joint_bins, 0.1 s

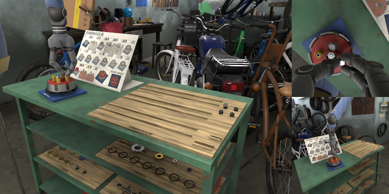R joints 108 -4 -136 91 -42 17 -110, 751 127 112, 1 0 -100, 41 -91 0, 0, tips 0 -12 176, 15 8 177, -15 12 177. Torso joints 784. Base. Camera -171 -511 403, 90 24 -37, 25 -97 0

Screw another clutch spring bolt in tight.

124 131 135 126 119 125 161 0 128 128 128 128 128 128 128 128 128 128 128 128 128
